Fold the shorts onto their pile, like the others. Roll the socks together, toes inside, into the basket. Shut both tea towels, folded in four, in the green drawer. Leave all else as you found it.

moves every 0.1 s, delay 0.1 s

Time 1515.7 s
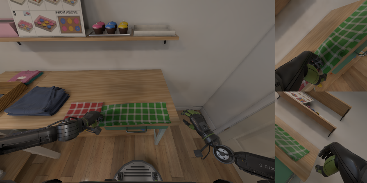C546 R572631317480571567480429568028t515525624i521568625m504568625r488568622l472570609e634566233 L442637312501600507487507401029t515476625i521431626m504431626r488430622l473429609e371569253 E500546

hold
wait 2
Li500491500m500508500
hold
Li500491500m500507500
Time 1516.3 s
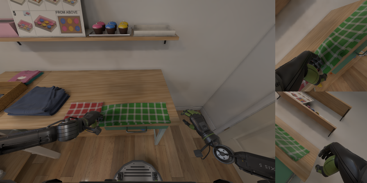C546 R572631317480571567480429568028t515525624i521568625m504568625r488568622l472570609e634566233 L442637312501600507487507401030t515476625i521426626m504436626r488430622l473429609e371569253 E500546

Li500494500
hold
hold
hold
hold
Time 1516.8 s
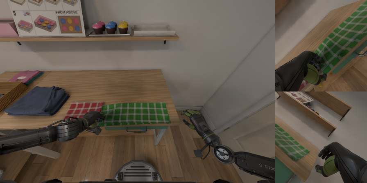C546 R572631317480571567480429568028t515525624i521568625m504568625r488568622l472570609e634566233 L442637312501600507487507401031t515476625i521418626m504440626r488430622l473429609e371569253 E500546

hold
L499497499
L498495498
L497493498
L498493498
L498492499499500500500
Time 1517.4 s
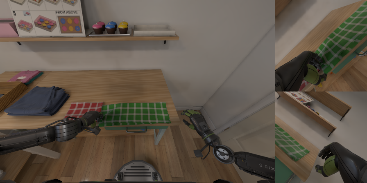C546 R572631317480571567480429568028t515525624i521568625m504568625r488568622l472570609e634566233 L441635311501600507487507401031t515476625i521418626m504440626r488430622l473429609e370568252 E500546

L498491500498500500500
L498491501
L498492501498500500500
L498492501
